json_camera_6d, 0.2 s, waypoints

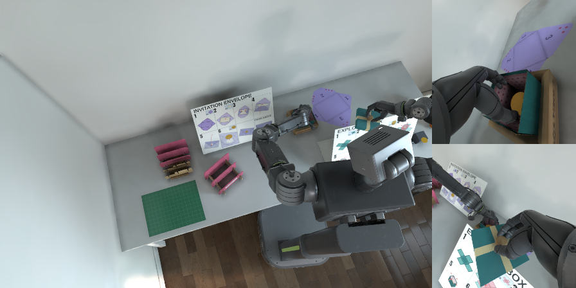R 680 -117 1306, -30 53 79, -52 -79 33, 16, tips 12 24 104, 20 51 105, 4 53 104, -8 36 47, -19 35 43. L 479 -154 1618, 5 25 97, -52 83 -19, 56, tips 13 -5 104, 20 -74 105, 5 -74 105, -8 -33 55, -18 -33 50. Base. Camera 1556, -5 -36 -93
{"right": {"position": [0.680, -0.117, 1.306], "rotation": [-0.801, 0.309, -0.513, -0.517, -0.790, 0.330], "gripper": 0.016, "thumb": [0.012, 0.024, 0.104], "index": [0.020, 0.051, 0.105], "middle": [0.004, 0.053, 0.104], "ring": [-0.008, 0.036, 0.047], "little": [-0.019, 0.035, 0.043]}, "left": {"position": [0.479, -0.154, 1.618], "rotation": [0.853, 0.493, -0.171, -0.519, 0.834, -0.185], "gripper": 0.056, "thumb": [0.013, -0.005, 0.104], "index": [0.020, -0.074, 0.105], "middle": [0.005, -0.074, 0.105], "ring": [-0.008, -0.033, 0.055], "little": [-0.018, -0.033, 0.050]}, "base": [0.000, 0.000, 0.000]}

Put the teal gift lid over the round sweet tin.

{"right": {"position": [0.680, -0.117, 1.306], "rotation": [-0.801, 0.309, -0.513, -0.517, -0.790, 0.330], "gripper": 0.000, "thumb": [0.014, 0.044, 0.097], "index": [0.018, 0.042, 0.102], "middle": [0.004, 0.042, 0.100], "ring": [-0.008, 0.036, 0.047], "little": [-0.018, 0.035, 0.043]}, "left": {"position": [0.478, -0.166, 1.586], "rotation": [0.852, 0.494, -0.174, -0.521, 0.833, -0.188], "gripper": 0.056, "thumb": [0.013, -0.005, 0.104], "index": [0.020, -0.074, 0.105], "middle": [0.005, -0.073, 0.105], "ring": [-0.008, -0.033, 0.055], "little": [-0.018, -0.033, 0.050]}, "base": [0.000, 0.000, 0.000]}
